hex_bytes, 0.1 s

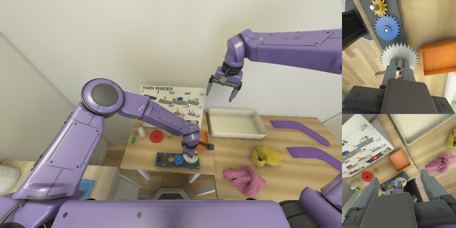R 224 364 395, 0 100 0, 91 0 -42, 94. L 111 629 214, 13 99 -7, 49 0 87, 17. Base. Head 0 52. Camera 727, 0 79 62, 100 0 0

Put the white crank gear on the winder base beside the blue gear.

8008008008008008000007F37F47FF800800800FF4800800800800800
